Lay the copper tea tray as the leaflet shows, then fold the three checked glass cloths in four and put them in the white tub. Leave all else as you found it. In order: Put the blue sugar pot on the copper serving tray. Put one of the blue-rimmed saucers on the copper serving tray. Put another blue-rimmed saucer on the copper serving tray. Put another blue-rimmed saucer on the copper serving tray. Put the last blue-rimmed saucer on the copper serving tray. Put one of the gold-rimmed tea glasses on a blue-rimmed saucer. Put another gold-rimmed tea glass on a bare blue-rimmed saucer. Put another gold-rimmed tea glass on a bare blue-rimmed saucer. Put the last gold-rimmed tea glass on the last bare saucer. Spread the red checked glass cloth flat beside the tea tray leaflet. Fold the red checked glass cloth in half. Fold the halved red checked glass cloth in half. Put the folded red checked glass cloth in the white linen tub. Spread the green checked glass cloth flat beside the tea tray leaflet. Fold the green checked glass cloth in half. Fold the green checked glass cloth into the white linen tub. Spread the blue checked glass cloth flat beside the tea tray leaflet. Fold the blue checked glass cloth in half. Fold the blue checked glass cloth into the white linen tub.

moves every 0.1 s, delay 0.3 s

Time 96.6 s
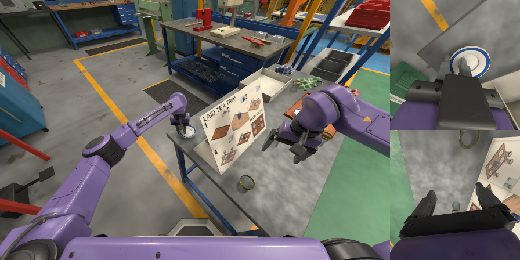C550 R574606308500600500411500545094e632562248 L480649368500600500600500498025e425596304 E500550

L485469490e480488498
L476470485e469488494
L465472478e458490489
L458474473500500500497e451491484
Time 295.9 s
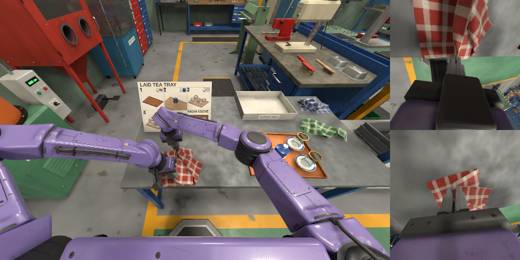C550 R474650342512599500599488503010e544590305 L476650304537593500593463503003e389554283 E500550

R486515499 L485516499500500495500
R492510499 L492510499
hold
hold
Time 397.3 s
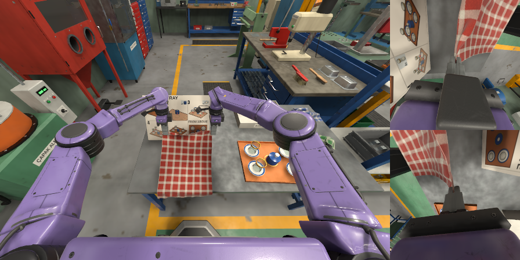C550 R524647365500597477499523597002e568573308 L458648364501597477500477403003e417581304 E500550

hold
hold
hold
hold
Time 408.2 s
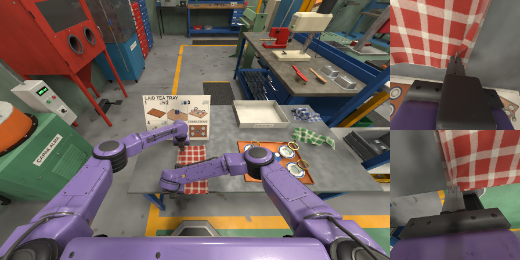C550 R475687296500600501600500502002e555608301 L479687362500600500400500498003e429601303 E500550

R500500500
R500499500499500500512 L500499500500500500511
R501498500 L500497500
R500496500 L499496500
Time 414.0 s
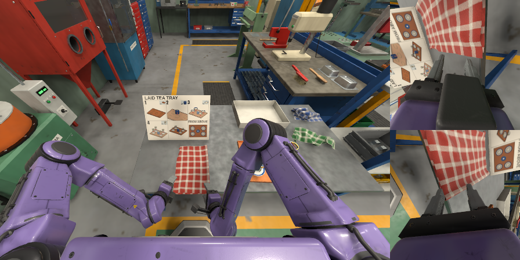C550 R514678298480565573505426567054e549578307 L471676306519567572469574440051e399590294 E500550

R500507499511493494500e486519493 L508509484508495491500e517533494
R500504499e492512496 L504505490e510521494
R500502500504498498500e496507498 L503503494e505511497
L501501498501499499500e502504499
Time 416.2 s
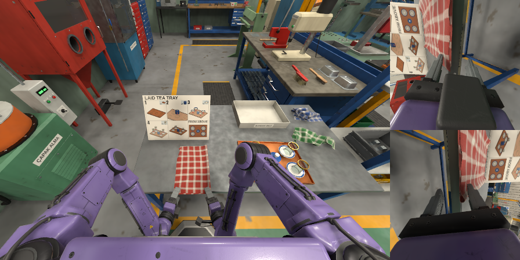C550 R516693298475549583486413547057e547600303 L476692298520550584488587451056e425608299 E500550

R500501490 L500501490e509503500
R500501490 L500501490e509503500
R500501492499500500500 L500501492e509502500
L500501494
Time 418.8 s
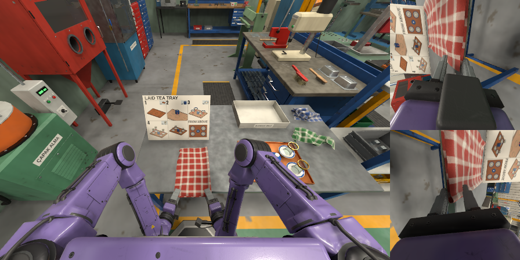C550 R516687297475550583486413548037e547597304 L477687296520550584488586451037e433603302 E500550

R500499500500500500491 L500500500500500500481
R500499500500500500491 L500500500
R500500500500500500495
R500500500500500500495
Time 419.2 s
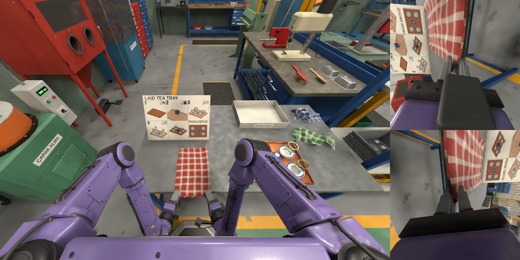C550 R516687297475550583486413548010e547597304 L477687296520550584488586451006e433603303 E500550

R500501500
hold
hold
hold
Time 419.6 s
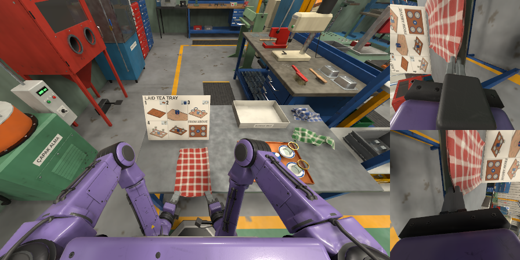C550 R516687297475550583486413548003e546597304 L477687296520549585489587452003e433603303 E500550

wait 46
Le494502499
Le481507495
Le468513490
Le460515486
Le457517483
R500500501499500500500 L499501501498501500500e465510486
R500498501497500500500 L499499501497501500500e479501494
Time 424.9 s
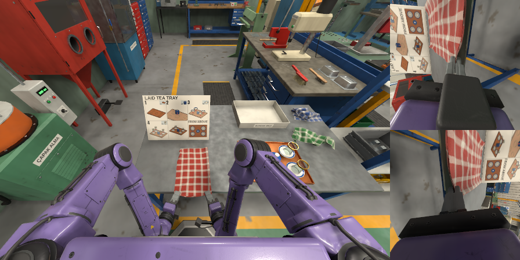C550 R515687297475549583486413547003e546597304 L477687296520549585489587452003e429605302 E500550

R500494503494500500500 L499496503494501500500e495485505
R500490505490500500500 L500490505490500501500e507468516
R501484509486500499500 L500484509486500501500e511452521
R501478511482500500500 L500477511482500501500e508436522
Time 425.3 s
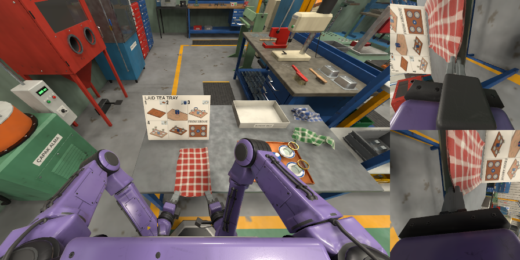C550 R516687297475550583486413548003e547596304 L477686296520550584489586451003e418608297 E500550

R501472513479500500500 L500472513479500500500
R500467515477500500500 L499468515476500500500
R499464517475500500500 L499465516475500500500
R499461518475500500500 L499462517475500500500
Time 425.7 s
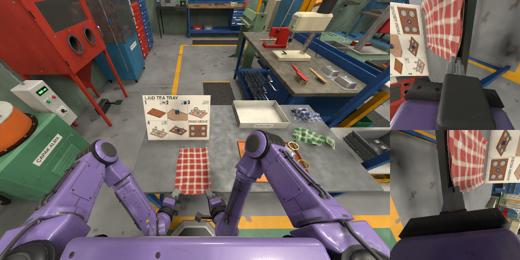C550 R516683299475560576485420558003e556589307 L477683298520560577488580441003e420597302 E500550

R500458518475500501500 L500459517475500501500
R500454519477500501500 L501455518477500500500
R500450519479500501500 L501450519479500500500
R500447521481500501500 L502447520481500500500
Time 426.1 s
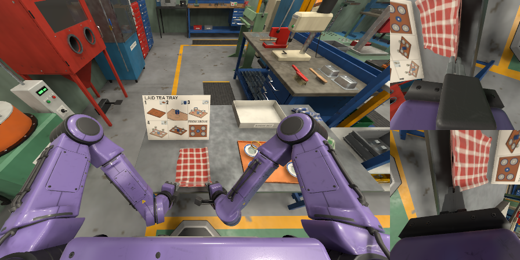C550 R516674303476575562485434573003e576572307 L477674303520575563488566426003e418570304 E500550

R500447520483500501500 L502446520483500500500
R501449519486500501500 L502449519485500500500
R501453518488500500500 L502453517487500500500e551427446
R502459516490500500500 L503458517490499499500e552442450
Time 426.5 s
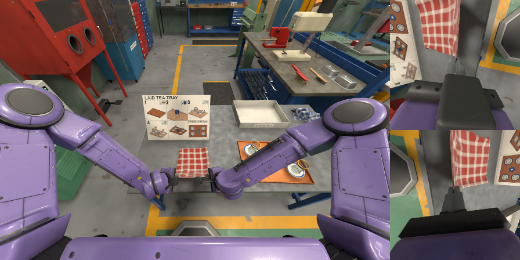C550 R516659309476588541485455588003e590554299 L476659309520589542488545411003e416543295 E500550

R502466513492500500500 L503464516e527464463
R502471512493500500500 L503469516496499498500e491487480
R501474510494500499500 L502473513496500499500e464503494
R500475510495500499500 L501474511495500499500e455510499
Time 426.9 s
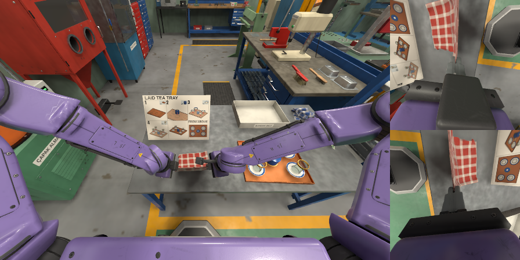C550 R516645315475592529485467593003e594541290 L477645313520594528488530406003e427521281 E500550

R499467512494500499500 L500468511494500500500e449515498
R501457514494500500500 L501457513493500500500
R503446516494500500500 L503447515494500500500
R503441516495500500500 L503441516494500500500
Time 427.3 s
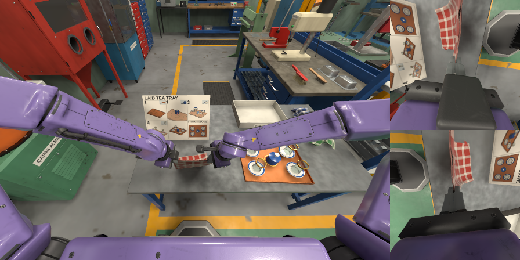C550 R516636318475594523485473595003e597538286 L477636318521595524489527404003e422518276 E500550

R503438517496500500500 L503439516
R502438517497500500500 L502438517496500500500
R502438517497500500500 L502437517497500500500
R502438517497500500500 L503438517496501500500
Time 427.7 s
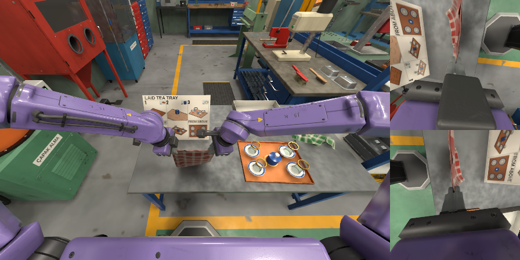C550 R517622323476595517485479597003e600536282 L478622322521596519489521403003e409522273 E500550

R503442516497500500500 L503441515
R502447514497500500500 L503447514497500500500e502497498
R502457511 L502458511498500500500
R501468508 L502468508
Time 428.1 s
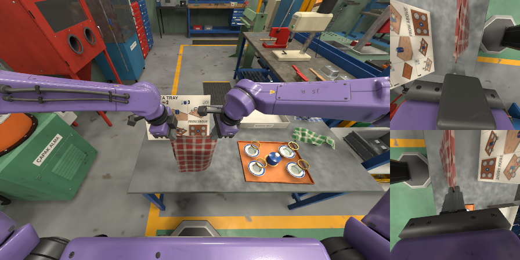C550 R517606327476596515485481597003e601533278 L478606327521597516489518402003e406521269 E500550

R501480505 L501481505
hold
R500496501 L500496501
hold
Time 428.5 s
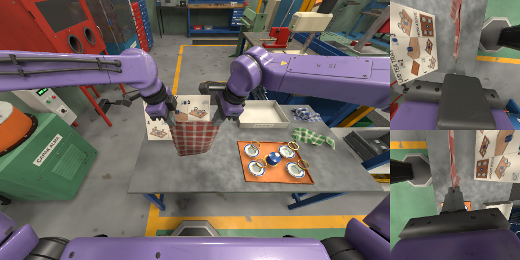C550 R518590332476596512485484598003e600530277 L479590331521597513489516402003e407521269 E500550

hold
R500500500
hold
hold
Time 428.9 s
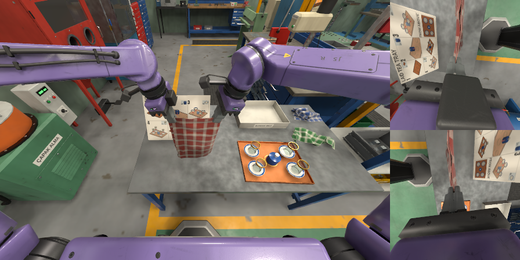C550 R518587332476596512485484598003e599530277 L479587332521597513489515402003e407520268 E500550

hold
hold
hold
hold
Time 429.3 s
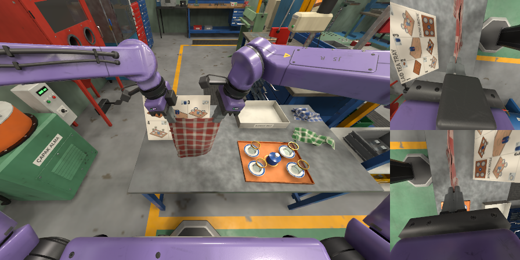C550 R518587332476596512485484598003e599530277 L479587332521597513489515402003e407520268 E500550

hold
hold
hold
hold
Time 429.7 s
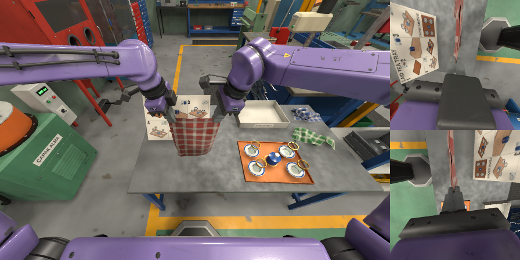C550 R518587332476596512485484598003e599530277 L479587332521597513489515402003e407520268 E500550

hold
hold
hold
hold
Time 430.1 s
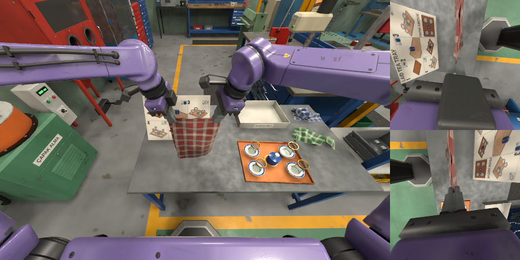C550 R518587332476596512485484598003e599530277 L479587332521597513489515402003e407520268 E500550

hold
hold
hold
hold
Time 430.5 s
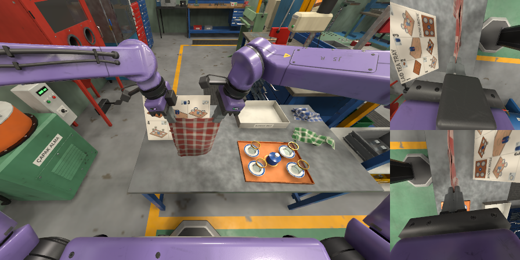C550 R518587332476596512485484598003e599530277 L479587332521597513489515402003e407520268 E500550

hold
hold
hold
hold
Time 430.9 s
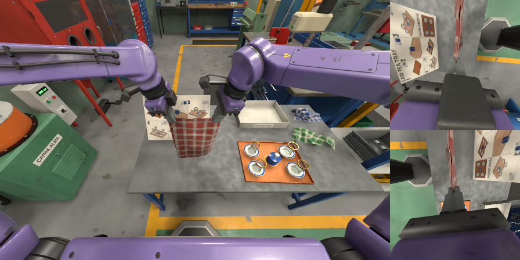C550 R518587332476596512485484598003e599530277 L479587332521597513489515402003e407520268 E500550

hold
hold
B500500498
B500500492
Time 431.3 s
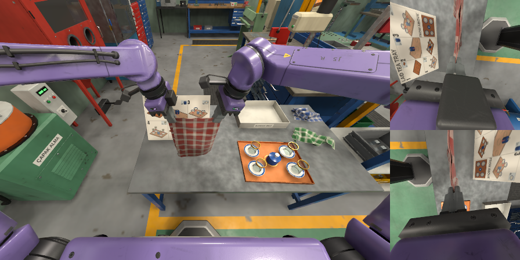C550 R518587332476596512485484598003e599530277 L479587332521597513489515402003e407520268 E500550

B500500483
B500500474
R502500500 L502499500 B500500466
B500500459
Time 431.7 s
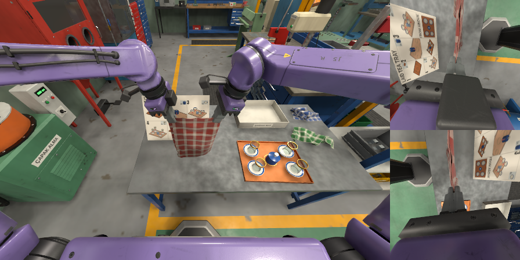C550 R518587332476596512485484598003e599530277 L479587332521597513489515402003e407520268 E500550

B500500452
L501500500 B500500445
B500500438
R501500499 L501500500 B500500432
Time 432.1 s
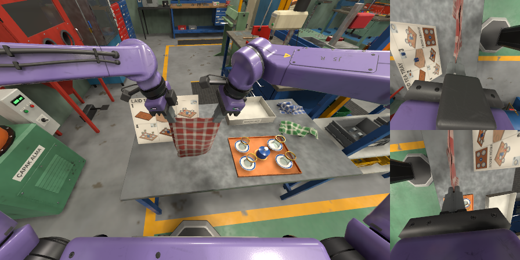C550 R518587332476596512485484598003e599530277 L479587332521597513489515402003e407520268 E500550

B500500428
B500500423
L501500499500501500500 B500500419
R501499499 B500500415
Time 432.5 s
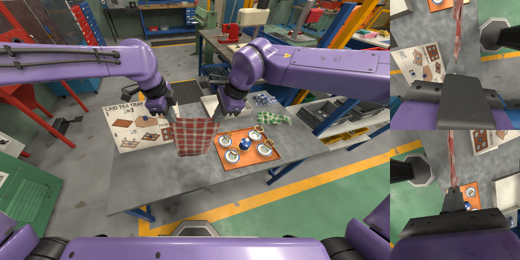C550 R518587332476596512485484598003e598530279 L480587332521597513489515402003e406520266 E500550

B500500413
B500500411
B500500410
B500500409
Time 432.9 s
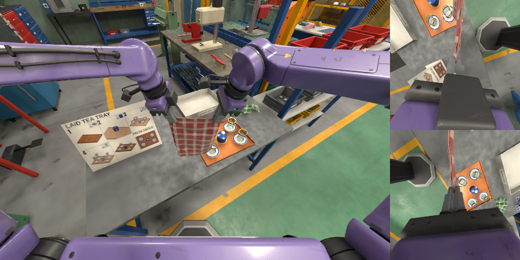C550 R518587332476596512485484598003e598530279 L480587332521597512488515402003e406520266 E500550

L500499500 B500500410
B500500411
B500500414
B500500416
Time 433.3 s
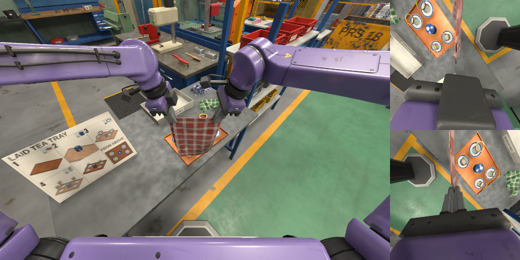C550 R519587332476596512485484598003e598530279 L480587332521597512488515402003e406520266 E500550

B500500420
B500500424
B500500430
R499500500 B500500435
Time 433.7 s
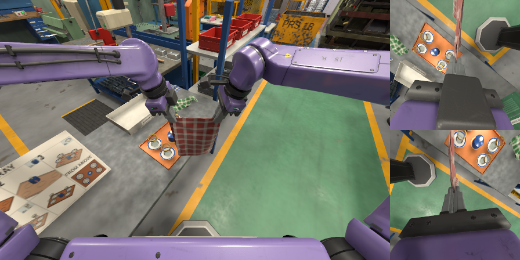C550 R519587332476596512485484598003e598530279 L480587332521597512488515402003e406520266 E500550

L499500499 B500500441
B500500448
B500500455
B500500463
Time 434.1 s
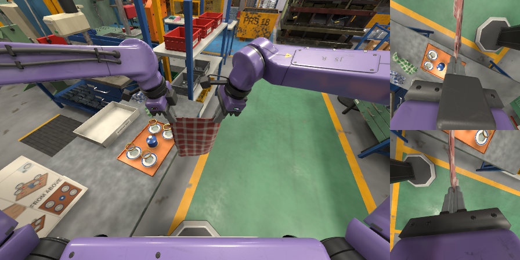C550 R518587332476596512485484598003e598530278 L480587332521597512488515402003e406520267 E500550

B500500470
R499500500 L499500500 B500500479
R498500500 L498500500 B500500487
hold
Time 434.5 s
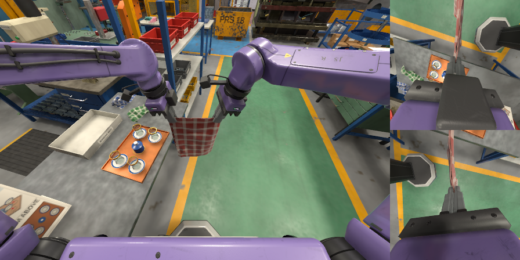C550 R518587332476596512485484598003e599530277 L480587332521597512488515402003e407520268 E500550

B506500499
B516500500
B529500500
L500502505499500500500 B539500500
